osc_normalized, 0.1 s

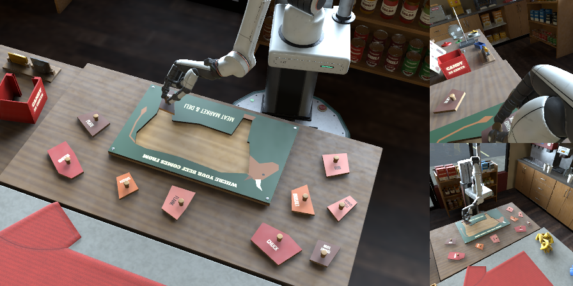R 427 -438 89, 51 -53 -67, -72 -69 0, 4, tips 21 47 176, 23 80 178, 9 65 89, -14 61 79, -31 59 72. Base. Camera 1728 -87 1487, -62 -9 -78, -15 99 1

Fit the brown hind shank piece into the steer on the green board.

[-0.027, -0.017, -0.046, 0.009, -0.007, -0.033, 1.00, 0.000, 0.000, 0.000, 0.000, 0.000, 0.000, 0.000, 0.000, 0.000, 0.000, 0.000, 0.000, 0.000, 0.000, 0.000, 0.000, 0.000, 0.000]
